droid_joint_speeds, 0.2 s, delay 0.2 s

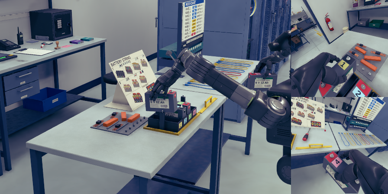R joints 152 94 -106 129 88 -90 64, 367 -370 201, 12 28 -95, 92 -38 1, 63, tips 12 26 125, 22 93 127, 4 115 124, -13 111 121, -34 69 111. L joints 128 24 -117 79 83 -97 136, 612 221 181, 31 -5 -95, -11 -99 1, 64, tips 19 -24 126, 24 -91 128, 4 -115 124, -13 -111 121, -32 -63 111. Torso joints 227. Base. Camera -606 1686 792, 63 -71 -31, -74 -67 0

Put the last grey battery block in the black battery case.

[0.00, -0.01, 0.00, 0.00, 0.00, 0.00, 0.01, 0.50, 0.000, 0.000, 0.000, 0.000, 0.000, 0.000, 0.000, 0.000, 0.000, 0.000, 0.000, 0.000, 0.000, 0.000, 0.000, 0.00, 0.08, -0.02, 0.31, -0.13, 0.08, 0.22, 0.49, 0.000, 0.000, 0.000, 0.000, 0.000, 0.000, 0.000, 0.000, 0.000, 0.000, 0.000, 0.000, 0.000, 0.000, 0.000, 0.000, 0.000, 0.000, 0.00]
